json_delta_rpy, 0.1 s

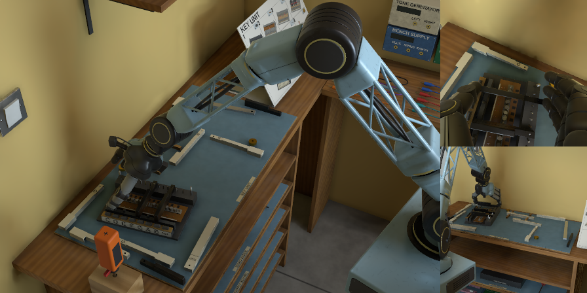R 815 348 92, 52 26 -81, 55 -83 8, 120, tips 0 -74 176, 30 67 178, 0 69 178, -30 72 178. Camera -124 1021 1223, 49 -57 -67, -76 -65 0

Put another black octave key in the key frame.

{"arm": {"position": {"x": 0.0, "y": 0.2, "z": -3.7}, "grip": 0.69}}
